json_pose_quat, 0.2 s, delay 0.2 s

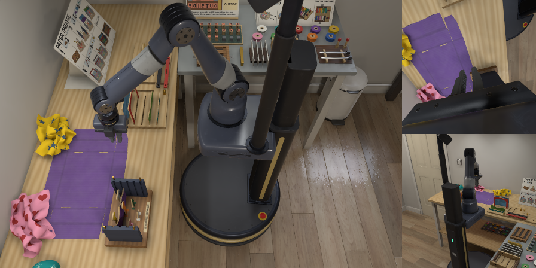R 465 203 223, 1 1 -100, -100 -6 -1, 16. Base. Camera 104 876 1293, 4 -56 -83, -100 -7 0
{"arm": {"position": [0.465, 0.203, 0.223], "rotation": [0.007, -0.726, 0.687, -0.003], "gripper": 0.016}, "base": [0.000, 0.000, 0.000]}

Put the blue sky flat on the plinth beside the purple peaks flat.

{"arm": {"position": [0.484, 0.083, 0.213], "rotation": [0.003, -0.726, 0.687, 0.000]}}
